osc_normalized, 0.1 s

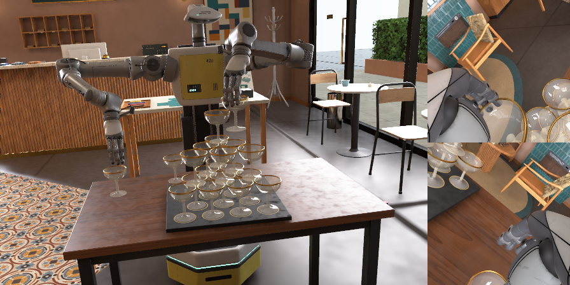R 493 -389 166, 0 0 -100, 100 10 0, 103, tips 9 -8 133, 24 110 136, 7 111 135, -12 111 131. L 731 41 399, 0 1 -100, -90 43 0, 80, tips 11 -5 134, 25 -101 137, 6 -102 135, -11 -99 131. Base. Camera 1973 -175 609, -96 11 -27, 13 99 -6

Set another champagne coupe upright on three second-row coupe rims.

[-0.016, -0.037, -0.033, 0.000, 0.000, 0.000, -0.99, 0.000, 0.000, 0.000, 0.000, 0.000, 0.000, 0.000, 0.000, 0.000, 0.000, 0.000, 0.000, 0.006, -0.007, -0.055, 0.000, 0.000, 0.000, -0.25, 0.000, -0.035, -0.012, 0.004, 0.022, 0.000, 0.000, 0.000, 0.000, 0.000, 0.000, 0.000, 0.000, 0.000, 0.000]
